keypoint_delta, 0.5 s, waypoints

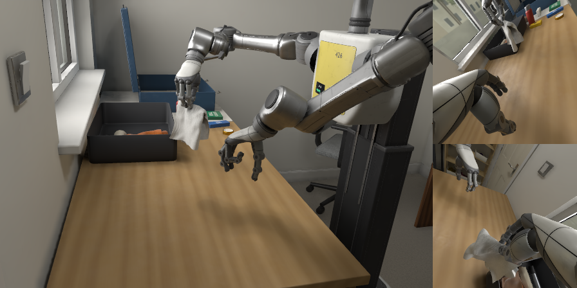R -78 318 1192, 1 100 2, -41 2 -91, 0, tips 18 48 131, 25 61 135, 7 59 134, -11 46 60. L 89 409 867, 0 100 0, 80 0 -60, 69, tips 12 -8 134, 25 -93 135, 7 -94 136, -11 -43 71. Base. Camera 551, 2 36 93, 100 -5 0

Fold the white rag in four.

R487500568510499502502501506t502518491i498487495m499490495r500500500 L499501499505499498497499503t501500500i500501500m500500500r500500500
